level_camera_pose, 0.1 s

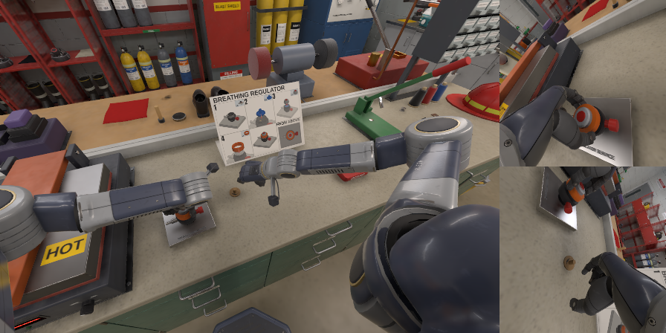R 6 585 455, 6 92 38, -98 -1 18, 36, tips 15 12 125, 15 81 125, 6 44 74, -10 40 66, -21 39 60. L -219 570 331, 0 100 0, 89 0 -46, 53, tips 16 -13 124, 23 -81 125, 6 -81 125, -10 -40 62, -21 -39 56. Base. Head -22 47. Camera 653, 0 73 68, 100 0 0
R502646364506592538402499518036t500500500i500500500m500500500r500500500l500500500 L445643333500600500589500454053t500500500i500500500m500500500r500500500l500500500 B500500500 E500500

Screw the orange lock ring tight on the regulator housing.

Rl500500499 L445642333500600500560500420038t500481497i500511499m500511498r500500497l500500498
